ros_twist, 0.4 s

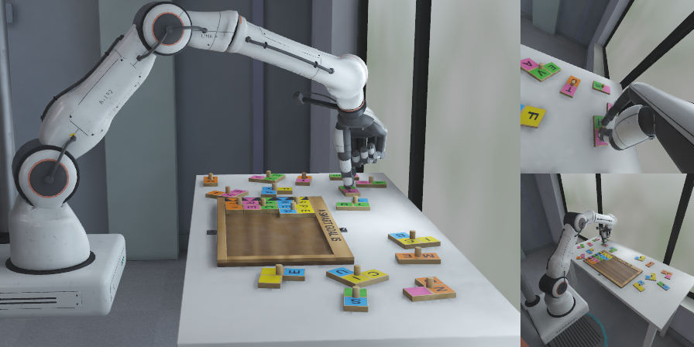R 705 314 35, 0 1 -100, 42 91 1, 0, tips 21 52 177, 24 81 179, 7 62 106, -14 57 94, -30 56 84. Base. Camera 384 -1474 448, 6 97 -22, 100 -6 0

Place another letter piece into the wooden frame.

twist: {linear: {x: 0.002, y: 0.000, z: 0.008}, angular: {x: 0.00, y: 0.00, z: 0.00}}
gripper: {position: 0.000}
thumb: {thumb_x: 0.002, thumb_y: 0.010, thumb_z: -0.005}
index: {index_x: -0.002, index_y: -0.010, index_z: -0.005}
middle: {middle_x: 0.005, middle_y: 0.000, middle_z: -0.017}
ring: {ring_x: 0.000, ring_y: 0.001, ring_z: -0.013}
little: {little_x: 0.001, little_y: 0.003, little_z: -0.013}
cmd_vel: {linear: {x: 0.000, y: 0.000}, angular: {z: 0.000}}
